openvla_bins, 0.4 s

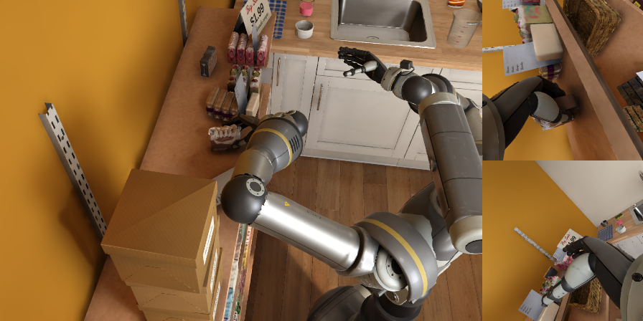R 279 -267 1240, -100 -1 2, 2 -77 64, 81, tips 13 -10 103, 18 89 104, 3 90 105, -11 90 102, -24 88 86. L -22 -53 1264, -74 58 34, 29 74 -60, 21, tips 14 -25 106, 20 -58 105, 3 -60 104, -10 -78 102, -23 -77 91. Camera 971, 0 -63 -78

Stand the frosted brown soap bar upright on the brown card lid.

128 128 128 128 128 128 255 128 128 128 128 128 128 128 128 128 128 128 128 128 128 128 128 122 119 128 127 127 20 127 128 128 128 128 128 128 128 128 128 128 128 128 128 128
